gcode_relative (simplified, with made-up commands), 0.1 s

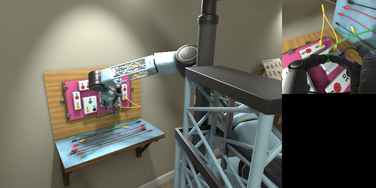R -335 805 968, 37 72 -59, -55 -34 -76, 4, tips 0 -16 159, 30 94 176, 0 11 162, -30 95 177. Base. Camera -375 -359 1342, 16 94 -29, 98 -17 -1

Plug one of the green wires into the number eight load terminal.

G91 G1 X-0.5 Y3.1 Z-0.9 A0.0 B0.0 C0.0 S0.0
